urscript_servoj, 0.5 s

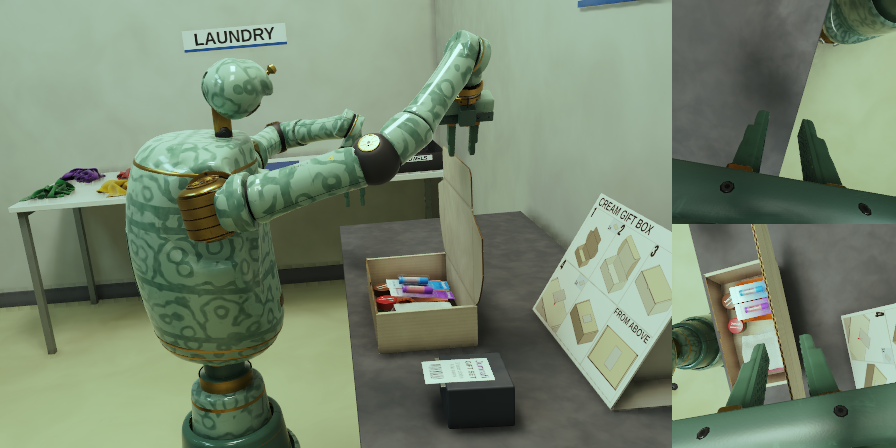R joints 107 8 -54 52 146 -142 16, 566 -48 392, 0 37 -93, 100 -1 0, 31. L joints 105 82 -87 129 139 -120 -1, 348 353 198, 0 -1 -100, -100 0 0, 30. Torso joints 334. Base. Camera 293 -1406 638, 0 96 -27, 100 -2 -8
servoj([1.8715, 0.1430, -0.9381, 0.9077, 2.5423, -2.4792, 0.2789]) # right
rq_move(183) # right
servoj([1.8368, 1.4322, -1.5254, 2.2595, 2.4248, -2.0940, -0.0212]) # left
rq_move(186) # left
set_torso([0.334])
set_base([0.000, 0.000, 0.0000])

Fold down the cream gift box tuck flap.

servoj([1.7744, 0.1570, -0.9201, 1.0298, 2.4412, -2.3971, 0.2721]) # right
rq_move(196) # right
set_base([0.000, 0.000, -0.0001])
